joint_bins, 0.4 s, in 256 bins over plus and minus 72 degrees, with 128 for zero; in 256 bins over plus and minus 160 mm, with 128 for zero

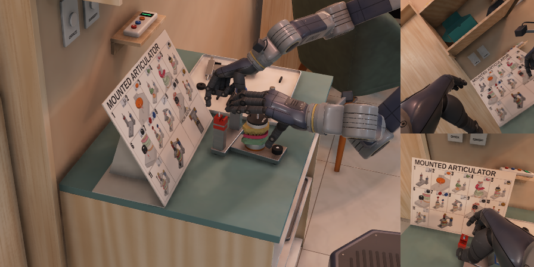R joints -2 61 -64 66 21 -66 91, 623 116 149, 14 47 -87, 95 -30 -1, 38, tips 15 10 124, 15 83 125, 7 44 74, -10 40 66, -21 39 59. L joints 9 38 50 101 45 -94 -57, 532 387 278, 65 -18 -74, -71 19 -68, 96, tips 15 12 123, 21 -106 124, 4 -106 125, -13 -107 122, -28 -104 102. Torso joints 559. Base. Camera 493 1594 1054, 10 -82 -56, -99 -14 3

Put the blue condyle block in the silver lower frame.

134 127 127 134 128 131 121 85 127 134 128 128 122 128 128 128 128 128 128 128 128 128 128 128 128 128 128 128 128 128 255 128 128 128 128 128 128 128 128 128 128 128 128 128 128 128 128 128 128 128
